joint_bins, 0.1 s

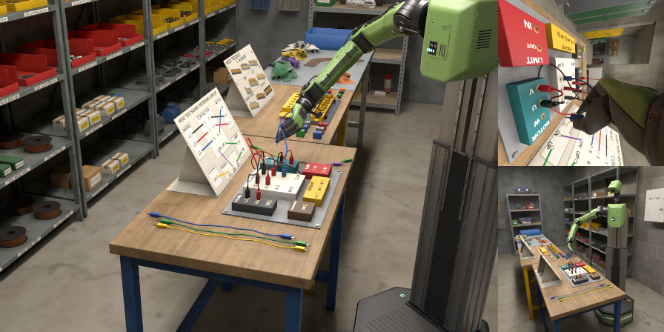R joints -40 64 90 19 -10, 376 -463 935, 70 -31 -64, 42 91 2, 2, tips 15 33 124, 16 56 126, 6 45 62, -11 43 55. Torso joints 853. Base. Camera 1469 1202 1676, -46 -79 -40, -87 50 1

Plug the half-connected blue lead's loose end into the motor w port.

133 120 127 121 126 1 128 128 128 128 128 128 128 128 128 128 128 128 128 128 128 128
